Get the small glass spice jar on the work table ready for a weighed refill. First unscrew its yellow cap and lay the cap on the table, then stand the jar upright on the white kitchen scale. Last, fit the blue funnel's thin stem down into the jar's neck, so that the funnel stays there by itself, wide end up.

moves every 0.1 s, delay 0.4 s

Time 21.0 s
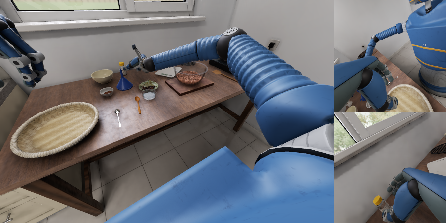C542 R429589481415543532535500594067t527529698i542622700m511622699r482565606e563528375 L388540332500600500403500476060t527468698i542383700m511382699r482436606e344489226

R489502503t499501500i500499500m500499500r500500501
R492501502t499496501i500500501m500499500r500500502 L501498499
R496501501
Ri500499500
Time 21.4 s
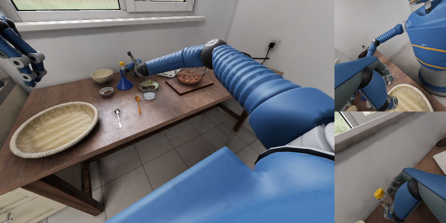C542 R418598486415543531535501594055t527537697i542617699m511618699r481564605e549536374 L388540331500600500403500476060t527468698i542383700m511382699r482436606e344489225

hold
R501498499t500504500i500494500m500497501
R501498499t500512500i500488500m500489501
Ri500488500m500489500
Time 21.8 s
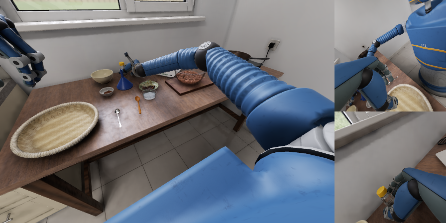C542 R414599488415543532535500594054t526536698i541615700m511615699r482564606e544538374 L388540331500600500403500475060t527468698i542383700m511382699r482436606e344489225

Rt500511500i500488500m500487500
Rt500504499i500497499m500497499
Rt502516496i499493498m499494497r500501496
Rt503528491i498489495m499490494r500500495
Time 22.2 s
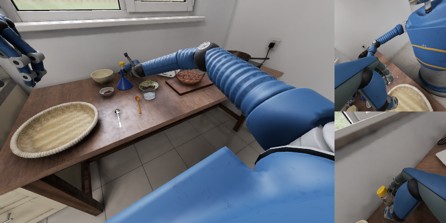C542 R414599488415542532536500593045t526539698i541609700m511611700r482564606e543538374 L388540331500600500403500476060t527468698i542383700m511382699r482436606e344489225

Rt503530491i498487496m499487495r500500495
Rt503531491i498484496m499485495r500500495
Rr500500495
Ri498483496r500501495
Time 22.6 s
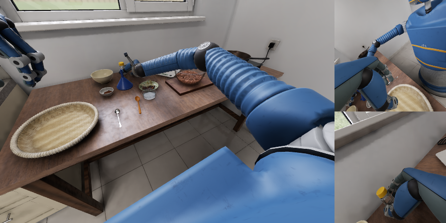C542 R414599488416542533536500593037t526542699i542604700m511606700r482565606e543538374 L388540331500600500403500476060t527468698i542383700m511382699r482436606e344489225

Rr500501496
Ri498484495r500501496
Rr500501496
hold
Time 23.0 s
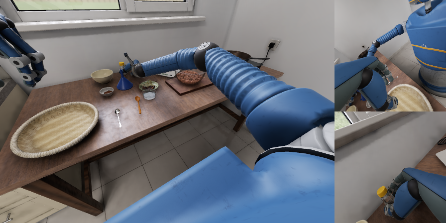C542 R414600488416542533536500593035t527544698i542604700m511605700r482565598e543538374 L388540331500600500403500476060t527468698i542383700m511382699r482436606e344489225

Rt502531491r500502497
hold
R502499499
hold
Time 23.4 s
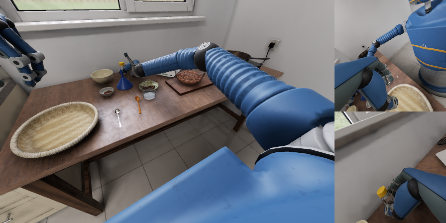C542 R414600488416542533536500593035t527544698i542604700m511605700r482566593e543538374 L388540331500600500403500476060t527468698i542383700m511382699r482436606e344489225

hold
R505483496
R508467492500499500500
R508453479501497500500e519473501
R506451465501494499500
R503457453502492499500
R501461448502490499500
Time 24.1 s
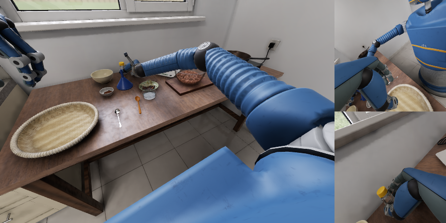C542 R414599488416543533536500593035t526544698i542604700m510605700r482568590e544537374 L388540331500600500403500476060t527468698i542383700m511382699r482436606e344489225

R499468444502489499500
R499470442502488500500
R499474440502488500500e526487497
R499477439501488500500e525490497
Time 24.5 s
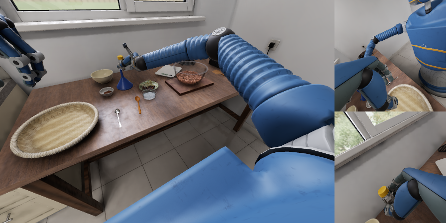C542 R417583477414542530532498595034t526544698i542603700m510605700r482568590e555525374 L388539331500600500403500476060t527468698i542383700m511382699r482436606e344489225

R499481437501487500500
R498483437501487500500
R499488436501487499500
R499490436500487499500
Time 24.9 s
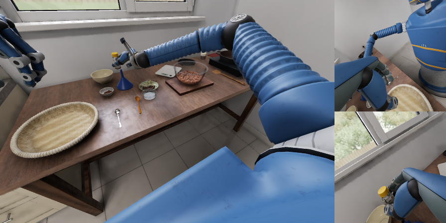C542 R417572456412542522521494598034t526544698i542603700m510605700r482568590e567517372 L388540332500600500403500476060t527468698i542383700m511382699r482436606e344489226

R499493435500487500500
R499495436500487500500e514501498
R498497435499487500500e511503499
R498498435499487500500e509502499 L502499500500501500500
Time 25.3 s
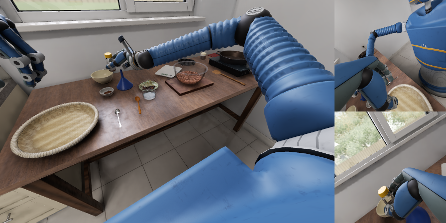C542 R416567433410542511508492599034t526544698i542603700m510605700r482568590e576513371 L388540332500600500403500476060t527468698i542383700m511382699r482436606e344489226

R498500435498487500500e508503500 L508503503500505500500t500496500i500502500m500502500r500500499
R499503435498487500500 L516507508500511500500t500498500r500500501
R499507437498488500500 L524512513500517500500t500495500i500502500r500500499
R499511437498488499500 L528514516500520501500t499500500i500499500r500500501
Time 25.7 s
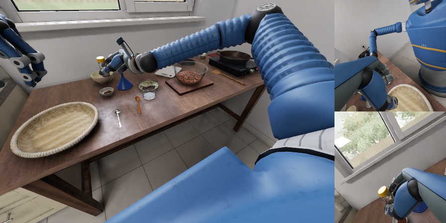C542 R415565410410543499495491599034t526544698i542603700m510605700r482568590e582511369 L388540332500600500403500476060t527468698i542383700m511382699r482436606e344489226

R499516438497488499500 L530516517500521501500i500499500
R499519438496488499500 L531516517500521501500
R499523439496489500500 L531515517500521500500t500501500i500501500
R499525441496489500500 L530516516500521500500
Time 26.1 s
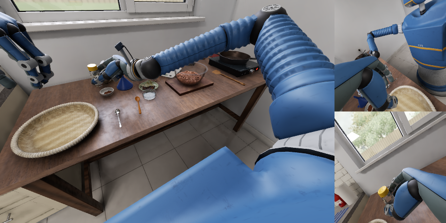C542 R414567386411543486481493598034t526544698i542603700m510605700r482568590e585512369 L392542335501600500401501487055t527466698i542385700m511384699r482436606e346490233

R499524448496490500500e490525507 L527513514500519500500e526515545
R499519458497492500500e492522506 L522511511500516501500e523514538
R500511473498495500500 L514506506
L507502502501504501500
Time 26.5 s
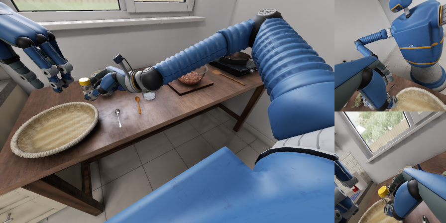C542 R414574364414543473469496595034t526544698i542603700m510605700r482568590e583515370 L403548341500600500401500515056t526466698i542384700m511384699r482436607e353493249

hold
hold
hold
hold
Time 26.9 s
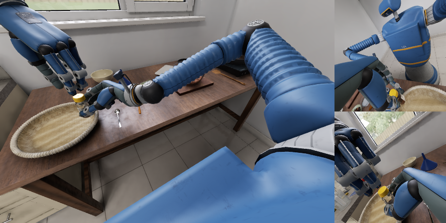C542 R413582347417542464460499592034t526544698i542603700m510605700r482568590e580522372 L411553345500600499406500535056t526466698i542385700m511384699r482436607e361496262

hold
R499499498 L499499498
hold
hold
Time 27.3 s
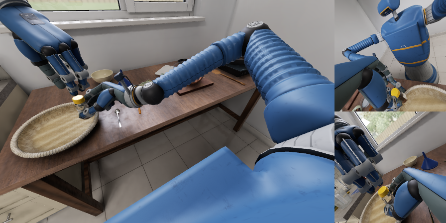C542 R413582347417542463459500591034t526544698i542603700m510605700r482568590e580522372 L411553346500600500407500536056t526466698i542385700m511384699r482436607e361496262

L499498499
R500498499 L500498499
hold
hold
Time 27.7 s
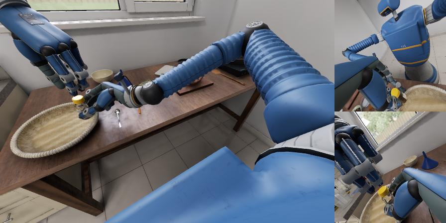C542 R413582346417542463459500591034t526544698i542603700m510605700r482568590e580522373 L411553346500600500407500536056t526466698i542385700m511384699r482436607e361496262

L503511500498500502500t500498500i500501500m500501500r500500499
L506523501497500504500t501494499i500503499m500503499r500500497
L506530502497500505500t500499500i500501500m500501500r500499500
L504526501t501490499i500505500m500505499r500500498
L501517499t500500501i500501501m500502501r500500502
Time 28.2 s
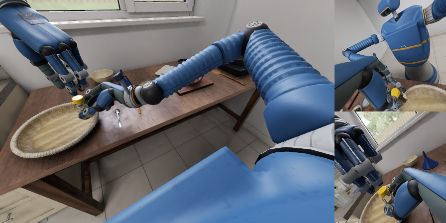C542 R413582346417542463459500591034t526544698i542603700m510605700r482568590e580522373 L411553346500600500407500536056t526466698i542385700m511384699r482436607e361496262

L500511497t500495500i500502500m500503500r500500499
L499505497t499503501m501500501r500500502
Lr500500501
L500499499
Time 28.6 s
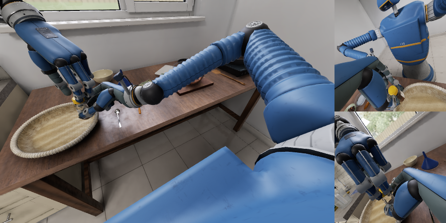C542 R413582346417542463459500591034t526544698i542603700m510605700r482568590e579522372 L412562346495600496407496536050t527462697i542387699m511386699r482435605e363498265

Lt500496500i500503500m500504500
Lt500487500i500511500m500513500
Li500511500
Lt500489500i500512500m500512500
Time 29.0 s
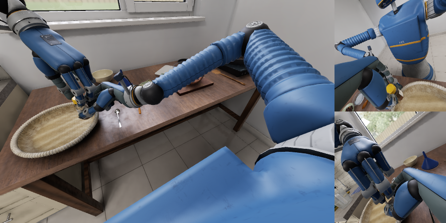C542 R413582346417542463459500591034t526544698i542603700m510605700r482568590e580522373 L412566346495600497407496536046t527461698i542389699m511388700r482435606e362499264

Lt500496498i500500499m499502498r500500499
Lt501484495i499504498m499506496r500500496
L500499498500498500500t503473490i498508496m499510493r500500495
R500499498500502500500 L500498498501490501500t503472491i498511496m499513494r500500495
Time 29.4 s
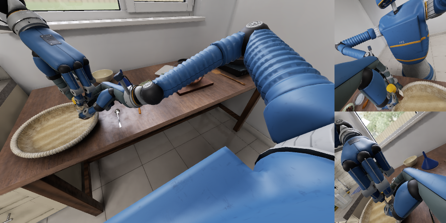C542 R413582346417542463459500591034t526544698i542603700m510605700r482568590e580522372 L412566346495600497407496536031t527453699i542397700m512397701r482435607e362499265

R501499498500504500500 L500498498501478501500t503472491i498514496m499516494r500500495
R501499497499508499500 L499497498503463501500r500500495e475490462
R500498496499510499500 L499496497504451501500r500499495
R500498495500511499500 L498496497505445501500t509473492i498512497m499518494r500499496
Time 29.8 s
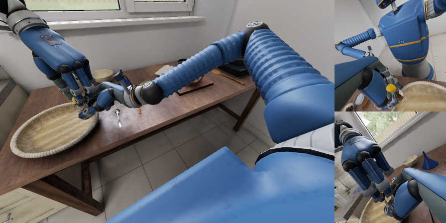C542 R413582346417542463459500591034t526544698i542603699m510605700r482568590e580522372 L412566346495600497406496535028t527451698i542397699m511397700r482435603e361499264

R500498495500512500500t506529491m500483493r500501500 L499496497505444500500t512473492r500499496
R501499497500511500500 L500496498505448500500r500499496e494465446
R501499498500510500500 L500497498505453500500
R501498499500509500500 L501497498505457501500t503472491m500514494r500498497
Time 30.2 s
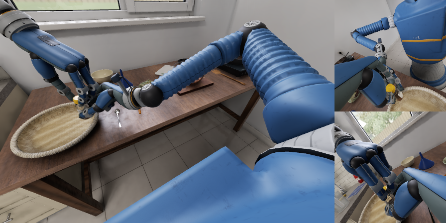C542 R413582346415542469466501594034t524545697i542604700m510607701r482568590e577522373 L412566346493600496400493497026t520450697i542399699m511395700r482435597e355494252

R501498498500509499500 L502497497504459501500
R501498497499508499500 L502497497504460502500
R501498497500508500500 L502497497503461502500
R500498498500507500500 L501497498503463503500
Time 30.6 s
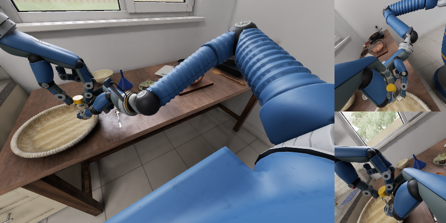C542 R413582346411542481479501598034t526544698i542603700m511606700r481569590e569522374 L413566346494600495424493435027t528451698i543398699m510398699r482434592e353479233

R500498498500507500500 L501497499502465503500e593449504
R500498498500507499500 L501497499502466504500e589462509
R500499498500507499500 L501498498501466503500e585473513
R500499498500507500500 L501498498501465504500e583480516
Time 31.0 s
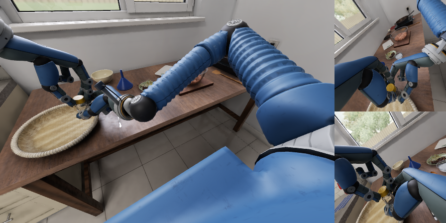C542 R413582346410543490490502599034t526544698i542603700m511606700r481569590e561521374 L413566346496600497467496406027t528451698i542398699m510398699r482432590e371457223

R500499497500507500500 L501498499501464503500e575488519
R500499497500508500500t504530491m500486495 L502498499502462504500t501472491i497514496m500514495r499499500e562496522
R499498497500509500500 L501498499502459503500e546502527
R498498497500509500500 L501498499502455503500e533508533
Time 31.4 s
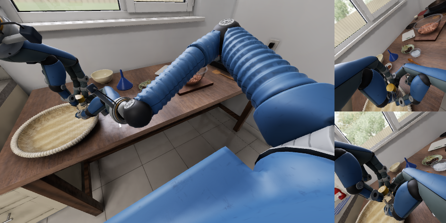C542 R413582346410543498499503600034t526544698i542603700m511605700r481569590e554521374 L413565346497600497511498401027t528451698i543398699m510398699r482432590e403440222

R498498497499510500500 L500498500501450503500e538514542
R498499497499511499500 L501499500501446503500e543520550
R499499497499512500500 L502499501501444502500e524526558
R500499496500512500500 L502498501502444502500e492531563
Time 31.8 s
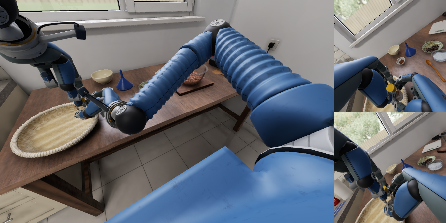C542 R413582346410543506509503600034t527544698i542603700m512605699r481569590e545522373 L413565346496600498556501417027t527451697i542398699m510398699r481431590e427437227

R499499496500511500500 L501499500502444501500e463539567
R497500496500511500500e469502489 L499499500501444501500e464544567
R497499496500511500500e467492486 L498499499501443500500e481546563
R498499495500511500500e467484483 L499499499501444500500e495545556
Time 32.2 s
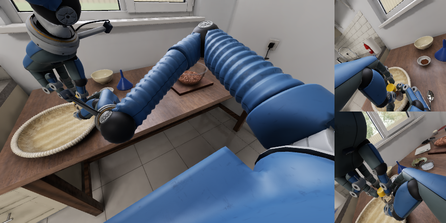C542 R413582346412544518522504597034t527544698i542603700m512605699r481569590e534522371 L413565347495600499595505470027t527451697i542398699m510398700r481431590e441442241

R499499496499510500500e472483483 L500498499502450500500
R499498496499509500500e479487487 L500499499502460500500
Rt502530492m498485495e488493492 L500497499501475500500
R499498498 L500495499
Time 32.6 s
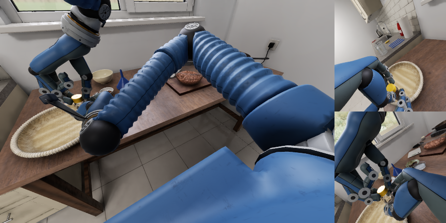C542 R413582346416544531536504593034t527544698i542603700m512605699r481569590e522522366 L413565347494600498591507541027t527451697i542398699m510398700r481431590e434455262

L500493499
L501493498
hold
L500496499
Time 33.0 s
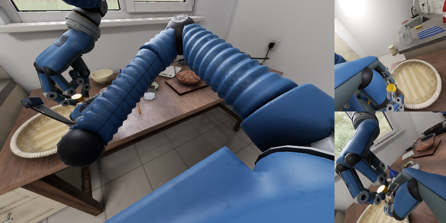C542 R413582345420544540546505588034t527544698i542603700m512605699r481569590e513517361 L413565347494600497556506583027t527451697i542398700m510398700r481431590e434465274

hold
hold
hold
L501490499
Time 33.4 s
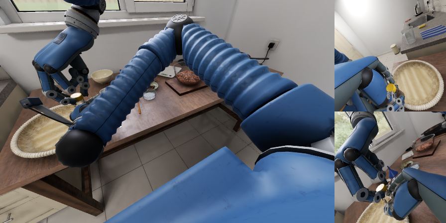C542 R413582345420544540546505588034t527544698i542603700m510605700r481569590e512517361 L413563347495600497554506584027t527451697i542398700m510398700r481431590e434465274

L500482501
L493478511
R502498501500501500500 L485482522e490525522
R507498512500503500500e507485499 L476490534501504499500e484532527
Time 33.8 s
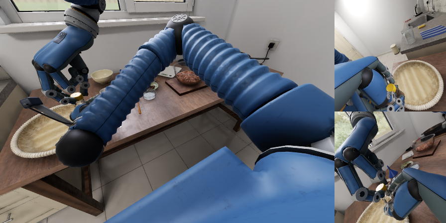C542 R413582345420545540546505588034t527544698i542603700m510605700r481569590e513517361 L413563347495600497554506584027t527451697i542398700m510398700r481431590e434465274

R514497527500506499500e512468496 L472497537503508497500e482530524
R521495540500509499500e517451491 L472505532506513496500e481516511
R527494547500512499500e518445487 L476511524509516495500
R529493550500513498500e516444482 L480515519509519496500
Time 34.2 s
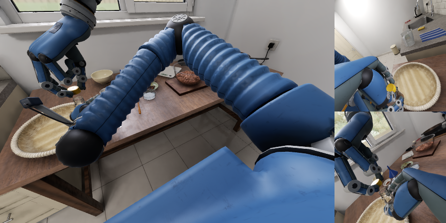C542 R413582346420544540547505588034t527544698i542603700m510605700r481569590e512517361 L411556351495600497554506584027t527451697i542398700m510398700r481431590e433467276

R529492552499514498500e517455485 L483516518507521497500
R529493553499514497500e520474495 L486516518504521499500
R529494554499514497500 L489517519502521501500
R529494554499514498500 L491518518501521502500
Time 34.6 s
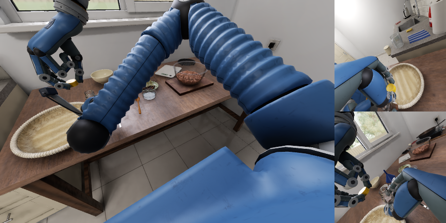C542 R420582359424544547555505583034t527544698i542603700m510605700r481569590e517502358 L402557363500600501565499576027t527451697i542398700m510398700r481431590e427473280

R528494553500514498500 L492518518501522502500
R528494552500514499500 L492518517501522502500
R528494552500514499500 L491517516501521502500t501473491i497515495
R527494553500514499500 L491517516501521502500e490507504
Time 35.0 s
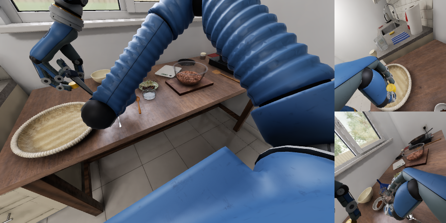C542 R431580379433545559567505574034t527544698i542603700m510605700r481569590e525490355 L397564371505600505582493556027t527451697i542398700m510398700r481431590e422471279

R528494554501514499500 L491517517501521502500e488508504
R527494553501513499500 L491518517501521502500e486509504
R527494553501513499500 L491518517501521502500
R527494553501513499500 L491518516501521502500
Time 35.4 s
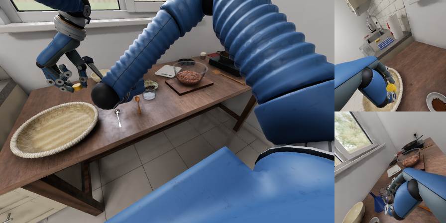C542 R442579399444546568579505561034t527544698i542603700m510605700r481569590e534490358 L394570378504600503595495532027t527451697i542398699m510398700r481431590e421472278

R527494553501513499500 L491517516501521502500
R527494553500513499500e503516509 L490517516502521501500
R527494553500513499500 L490517516501521501500
R527494553500513499500 L491518516501521501500
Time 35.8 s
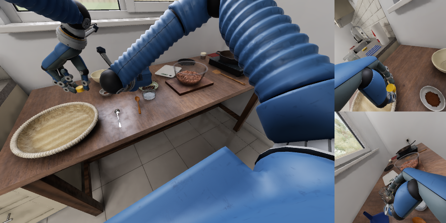C542 R453578420456547577588504548034t527544698i542603700m510605700r481569590e539492360 L390577384503600502600497506027t526451697i541398699m510398700r481431590e416473278

R527494553501513499500 L491519517501521501500e479517506
R527494553501513499500 L491522516502521501500e478518506
R526494553501512499500 L491527514501519501500e479522508
R526493554502512499500 L494531509501513501500e486522511
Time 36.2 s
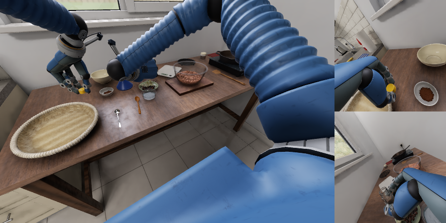C542 R464576440470548582595503532034t527544698i542603700m510605700r481569590e542495363 L387584391502600501598498479027t526451697i541398699m510398700r481431590e412474278

R526494554502512499500 L498533504e493523514
R527494554502512499500 L500527500502502500500
R527495552501512499500 L500519498t502479494i498511497m500511496
R525495549501511499500 Lt500493498i499504499m500504499
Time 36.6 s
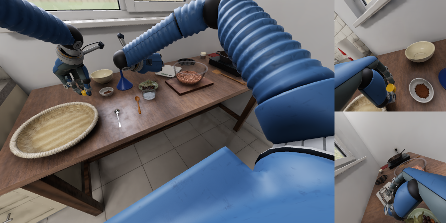C542 R475575461485549586599502516034t527544698i542603700m510605700r481569590e542500364 L384592397500600500589500454027t526451697i541398699m510398700r481431590e405478279

R522495545502510499500 L500501498t500501500i500499500m500499500
R520504540502508499500 Lt500502500i500498500m500498500
R519521536503506500500 Lt500503500i500497500m500497500
R517535528503504500500 Lt500503500i500496500m500496500
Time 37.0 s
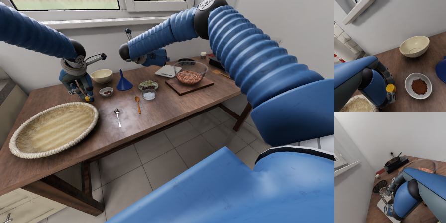C542 R486574481500549587600500500034t527544698i542603700m510605700r481569590e536508366 L383603399500600500586500449027t526451697i541398699m510398700r481431590e403482281

R513541519 Lt501511500i500489500m500490500r501503507
R509532509 Lt501509500i500492500r500502508
R504517501 Lt501509500r500502508
Lr500501509
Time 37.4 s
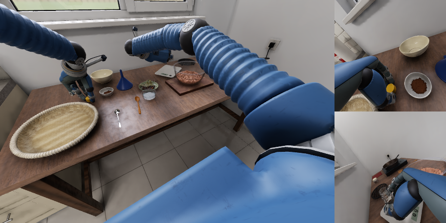C542 R495576498511550586599500487034t527544698i542603700m510605700r481569590e525522367 L383604399500600501586500449033t526455698i542396699m510395700r481431590e404482281

L500498498t500501500m501500499r501502508
hold
Lt500499501m501500500
Lr500500501
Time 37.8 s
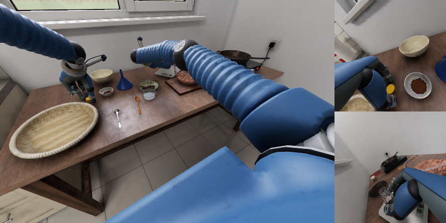C542 R499589504513548587599500486034t527544698i542603700m510605700r481569590e521534366 L383604398500600501586500449052t526464698i542387699m510386700r481433598e404482281

Lt500499500
R501500496 L500489498
R502505496 L500474499
R503509496500500499500 L502463501502502497500t500498500m500501500
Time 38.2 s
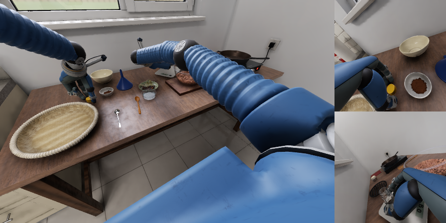C542 R499589504512548587599500486034t527544698i542603700m510605700r481569590e521534367 L383604399500600501586500449053t526465698i542387699m511386699r482435606e404482281

R504510497 L505464504504505490500t501490499i500504500m499505499r500500497e470500487
R503509497 L507473506506508484500t500498500i500501500m500502500r499500500e455508485
R502507497 L506482508507509481500t501490498i499505499m500506498r500500498e447517485
R501504496 L508488509509509480500t499503500i500499500m500499500r500500502e447522486
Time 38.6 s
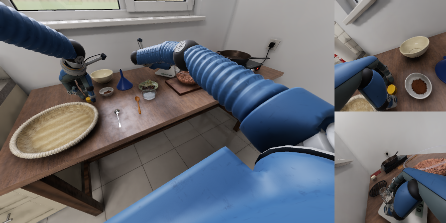C542 R499590504512548587599500486034t527544698i542603700m510605700r481569590e521535367 L383601398500600501586500449052t526464698i542387699m511386700r482435606e404481280

L509489509510508480500t500495500i500503500m500503500r500500499
Rt501516496i499492498m500492497 L510489509512506480500t500492498i500504499m500504499r500500495
R502498497t499500500i500499500m500499500 L510489509514505481500t501489498i500506499r500500495
Rt500499500i500502500m500502500 L510490509515503481500t499506501i500498501m500498501r500500503
